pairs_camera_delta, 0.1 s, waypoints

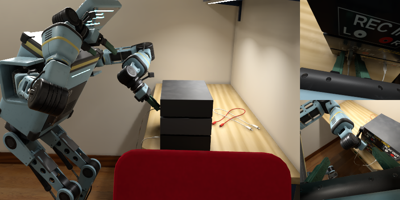R -192 -198 1119, 52 41 75, 81 6 -59, 110. L 35 33 1295, 68 71 18, -8 31 -95, 26. Base. Camera 551, -1 -95 -32

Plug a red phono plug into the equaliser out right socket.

R: position x=+0 y=+0 z=+0 | L: position x=-1 y=+0 z=+0 rotation rx=+0.0 ry=+0.4 rz=+0.2 | base forward=+0 left=+0 turn_left=-0.1
